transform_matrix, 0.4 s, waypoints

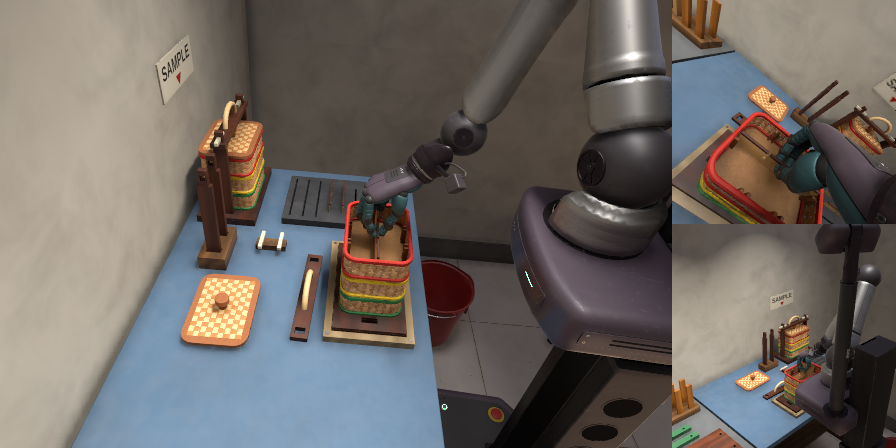R 364 -112 174, 3 2 -100, 99 15 3, 0, tips 15 40 124, 22 55 125, 4 54 123, -10 40 66, -21 39 59. Base. Camera 398 548 717, 6 -77 -63, -99 -13 6
matrix: -0.146 0.989 0.029 0.364 0.989 0.145 0.024 -0.112 0.019 0.032 -0.999 0.174; gripper: 0.000; thumb: 0.015 0.040 0.124; index: 0.022 0.055 0.125; middle: 0.004 0.054 0.123; ring: -0.010 0.040 0.066; little: -0.021 0.039 0.059
base: 0.000 0.000 0.000

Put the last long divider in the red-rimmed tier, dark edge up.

matrix: -0.146 0.989 0.029 0.364 0.989 0.146 0.021 -0.112 0.016 0.032 -0.999 0.164; thumb: 0.015 0.051 0.120; index: 0.021 0.050 0.123; middle: 0.004 0.050 0.121; little: -0.021 0.039 0.060
